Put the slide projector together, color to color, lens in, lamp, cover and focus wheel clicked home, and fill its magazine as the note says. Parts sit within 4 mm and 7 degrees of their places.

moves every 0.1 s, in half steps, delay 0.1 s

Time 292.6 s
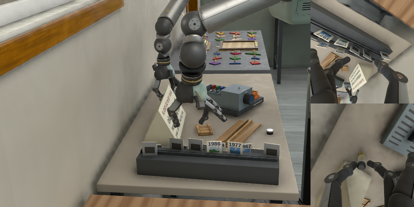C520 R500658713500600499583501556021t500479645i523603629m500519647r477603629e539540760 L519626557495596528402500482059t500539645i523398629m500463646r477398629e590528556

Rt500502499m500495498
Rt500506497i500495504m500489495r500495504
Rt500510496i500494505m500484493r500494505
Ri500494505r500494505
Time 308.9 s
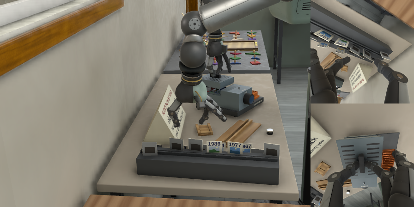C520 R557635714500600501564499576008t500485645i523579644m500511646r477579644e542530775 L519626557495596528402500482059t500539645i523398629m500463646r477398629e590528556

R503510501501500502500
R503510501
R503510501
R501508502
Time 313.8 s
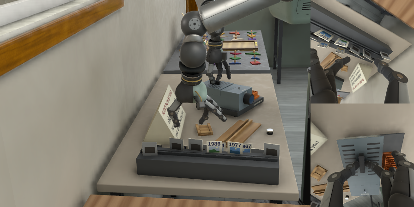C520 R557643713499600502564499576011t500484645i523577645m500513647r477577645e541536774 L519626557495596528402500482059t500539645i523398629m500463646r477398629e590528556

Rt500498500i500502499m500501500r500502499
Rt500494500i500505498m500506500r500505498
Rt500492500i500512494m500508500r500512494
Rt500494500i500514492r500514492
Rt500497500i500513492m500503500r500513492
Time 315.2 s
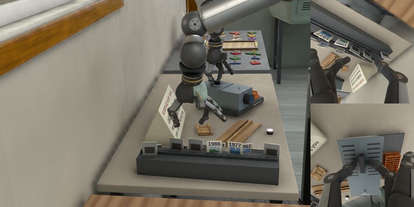C520 R557643713499600502564499576027t500477645i523599632m500521647r477602630e541536774 L520627558495596528402500482059t500539645i523398629m500463646r477398629e591529555

L563548542
L559544538
L537526525
L517512513
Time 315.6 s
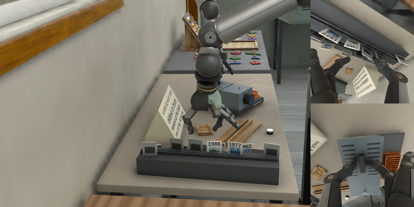C520 R557643713499600502564499576027t500477645i523599632m500521647r477603629e541536774 L531637565495596527402500482059t500539645i523398629m500463646r477398629e601532550

hold
hold
hold
L493496508
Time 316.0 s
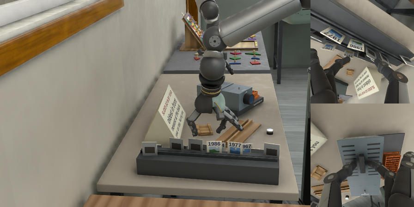C520 R557643713499600502565499576027t500477645i523599632m500521647r477603629e541536774 L533639567495596528402500482059t500539645i523398629m500463646r477398629e603533550

R504498502 L482496513
L464496521
L446496531
L425496543
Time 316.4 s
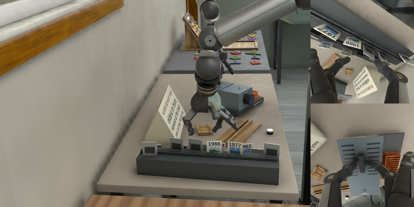C520 R557643713499600502564499576027t500477645i523599632m500521647r477603629e541536774 L529639569495596528402500482059t500539645i523398629m500463646r477398629e598533552

L415500549
L420506546
L433510540
L456514528
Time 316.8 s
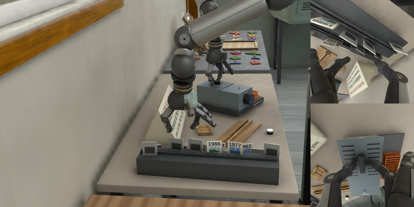C520 R557643714499600502565499576027t500477645i523599632m500521647r477603629e541536774 L511639578495596528402501482059t500539645i523398629m500463646r477398629e582535561

L473516518
L488512507
L498508504
hold
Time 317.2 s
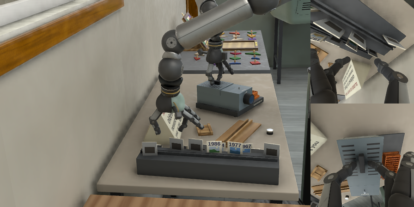C520 R557643713499600502564499576027t500477645i523599632m500521647r477603629e541536774 L503643582495596527402500482059t500539645i523398629m500463646r477398629e574538568

hold
hold
L507500512497494499500
L513502527494486497500
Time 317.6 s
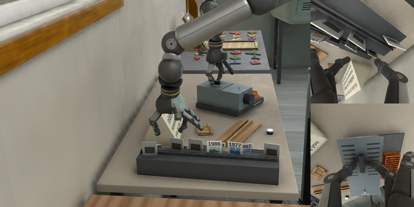C520 R557643713499600502564499576027t500477645i523599632m500521647r477603629e541536774 L503643582495596527402500482059t500539645i523398629m500463646r477398629e574539568

L522506550490472494500e504498495
L528508574486458492500
L537514597482444489500
L540516606480436489500
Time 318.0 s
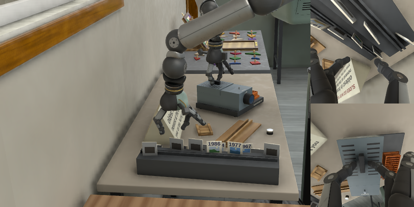C520 R557643713499600502564499576027t500477645i523599632m500521647r477603629e541536774 L507645592494598519408502462059t500539645i523398629m500463646r477398629e576539567

L537516601480440489500
L530512584482450489500
L521508557489466493500
L514504533495478496500
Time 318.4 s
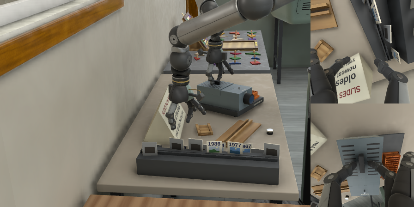C520 R557643714499600502564499576027t500477645i523599632m500521647r477603629e541536774 L515649612498600502432500426059t500539645i523398629m500463646r477398629e570543574

L511502515
hold
L502498499500500500500
hold
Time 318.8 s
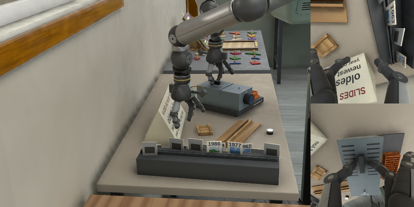C520 R557643714499600502564499576027t500477645i523599632m500521647r477603629e541536774 L516650617500600500440500420059t500539645i523398629m500462646r477398629e568545576

hold
hold
hold
L502498499
hold
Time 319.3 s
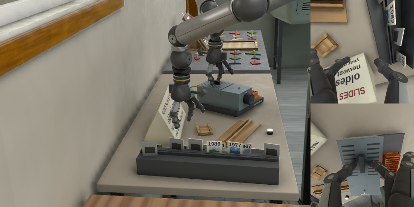C520 R557643714499600502564499576027t500477645i523599632m500521647r477603629e541536774 L516650616500600500440500420059t500539645i523398629m500462646r477398629e568545576

hold
hold
R503492501 L512496500e497496502
R504484502 L527494499e507492489
R502472508 L548492496500502500500
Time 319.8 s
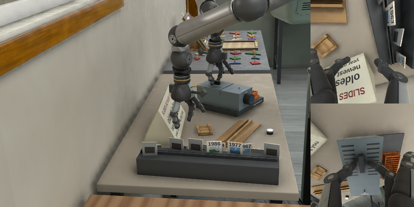C520 R557642714499600502564499576027t500477645i523599632m500521647r477603629e541535774 L517650616500600500440500420059t500539645i523398629m500462646r477398629e568544576

R501460518 L569490493
R499454539 L593486489502504499500
R496456562 L612482487502506499500
R495466588499500498500 L622480488501506497500
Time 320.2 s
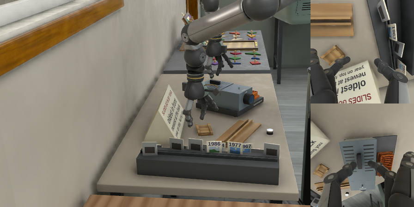C520 R557634718499600502564499576027t500477645i523599632m500521647r477603629e543530780 L531648614500600500438500421059t500539645i523398629m500462646r477398629e576543567

R494478607 L625482489501504497500e568488450
R492486620 L620482489501504497500e570488453
R490490628 L616482489502506496500e571490459
R492492627500500500500 L598486490e564492466
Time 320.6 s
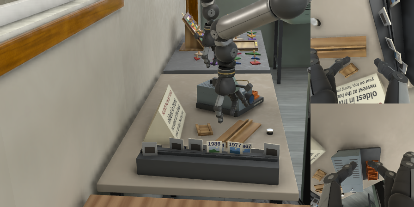C520 R555629740500600501564499576027t500477645i523599632m500521647r477603629e558526805 L558644611501600501435501424059t500539645i523398629m500462646r477398629e593540555

R492492627 L579490489502504499500
R490494623 L553492493
R492494615500500500500 L533494497
R492494599
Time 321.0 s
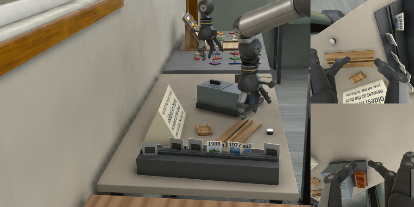C520 R553627767500600500564500577027t500477645i523599632m500521647r477603629e585527826 L576641610502600503433503426059t500539645i523398629m500462646r477398629e605539549

R494494575
R498496549
R500498528 L502500499
R500498512
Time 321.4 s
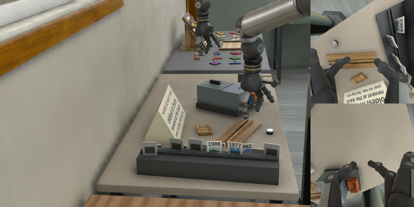C520 R551627784500600499564501576027t500477645i523599632m500521647r477603629e601530832 L577641610502600502433503426059t500539645i523398629m500462646r477398629e606539549

hold
hold
hold
hold
R502498499498500501500
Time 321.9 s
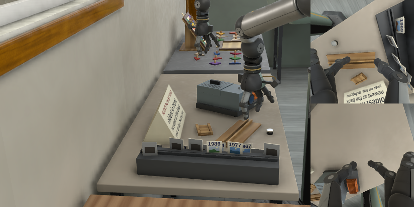C520 R551627786500600500564500576027t500477645i523599632m500521647r477603629e602531832 L577641610502600502433503426059t500539645i523398629m500462646r477398629e606539549

R501498497 L502500496
hold
hold
hold
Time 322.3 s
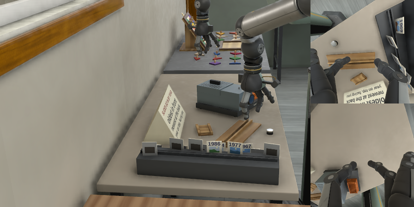C520 R551626785500600499564501576027t500477645i523599632m500521647r477603629e602531832 L578641609502600502433503426059t500539645i523398629m500462646r477398629e607539549

B496500497
B485498487
B471497473
B457496461
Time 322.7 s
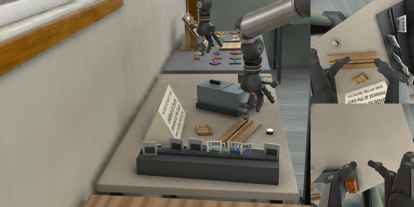C520 R556627788500600499566500575027t500477645i523599632m500521647r477603629e607531834 L578642611503600503431504428059t500539645i523398629m500463646r477398629e607539550

B448495454
B444495450
B445496451
B453496457
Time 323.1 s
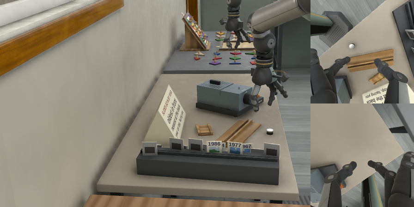C520 R597626805499600499577502564027t500477645i523599632m500521647r477603629e649531841 L593641626502600502421503438059t500539645i523398629m500462646r477398629e610539560

R492500493502500499500 B465497467
B479498480
hold
hold
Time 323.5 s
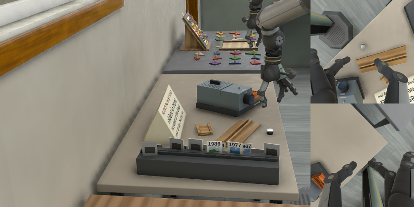C520 R620626810499600499582501557027t500477645i523599632m500521647r477603629e679531843 L601641633502600502416503445059t500539645i523398629m500462646r477398629e613539567

L495522499t500499500m500501500 B500500500
L497546499t500496500m500504500
L506570499500500500500t500493500m500507500
L506586499500500500500t500490500m500510500
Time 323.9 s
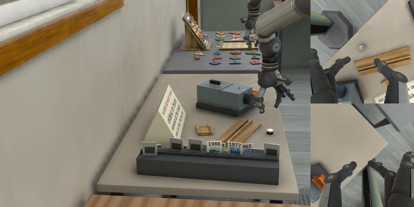C520 R618627810500600499582501557027t500477645i523599632m500521647r477603629e680531843 L599649633503600502416504445056t500538645i523398629m500464646r477398629e611541568

L502574499t500497500m500505500r500500501
L497546499t500487497i500504503m500519495r500504503
L497518499t500498500i500499500m500501500r500501500
L502504499m500499501
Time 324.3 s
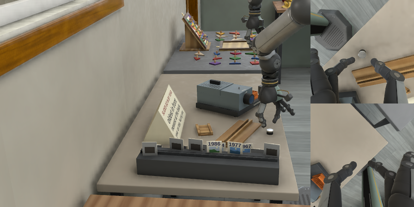C520 R619627810499600499582501557027t500477645i523599632m500521647r477603629e680531843 L599662633504600502416504445032t500528644i523400631m500478644r477400632e609548572

Lt500491499i500501501m500511498r500498498
Lt500499501i500499499m500499501r500496496
Lr500493494
hold
